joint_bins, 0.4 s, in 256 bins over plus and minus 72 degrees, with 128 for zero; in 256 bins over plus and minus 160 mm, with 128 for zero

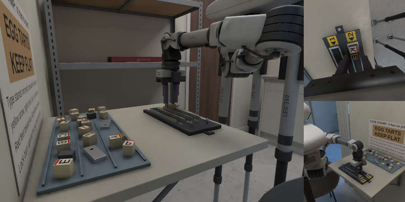R joints -57 100 75 142 72 91 3, 516 -80 55, 1 -1 -100, -100 0 -1, 35. Torso joints 589. Base. Camera 913 515 194, -45 -87 -20, -88 47 -2

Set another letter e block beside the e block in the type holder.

119 128 129 117 128 127 118 88 128 128 128 128
